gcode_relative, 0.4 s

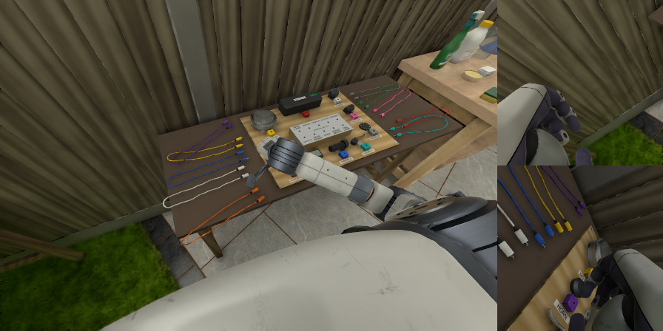R 453 -254 942, 9 -40 -91, 98 18 1, 10, tips 17 29 106, 18 64 107, 6 43 74, -10 40 66, -22 39 60. L 390 469 1136, 0 0 -100, -100 1 0, 10, tips 17 -29 107, 18 -65 108, 6 -43 74, -10 -40 66, -21 -40 59. Base. Head -22 55. Camera 117 -27 1475, 53 -22 -82, -38 -93 0

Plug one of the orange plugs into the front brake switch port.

T1 G91 G1 X-34.2 Y45.6 Z-47.2 A-4.2 B-0.5 C2.4 S9.4
T2 G91 G1 X0.0 Y0.0 Z0.0 A0.0 B0.0 C0.0 S10.0
